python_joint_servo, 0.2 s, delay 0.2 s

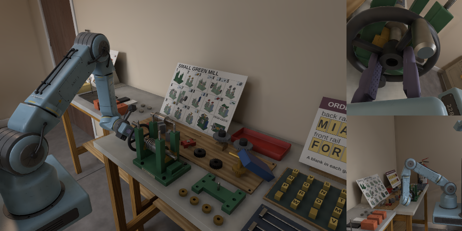R joints -20 50 4 126 -106 115 -85, 424 -40 935, 0 -100 0, -71 0 70, 30. Torso joints 516. Base. Camera 0 -670 1369, 64 64 -42, 71 -71 -1
arm.servo_j([-0.344, 0.881, 0.065, 2.202, -1.855, 2.009, -1.479])
arm.gripper.move(0.030)
torso.move(0.516)
base.move(0.000, 0.000, 0.000)

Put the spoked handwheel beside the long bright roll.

arm.servo_j([-0.332, 0.878, 0.056, 2.214, -1.866, 1.997, -1.466])
arm.gripper.move(0.000)
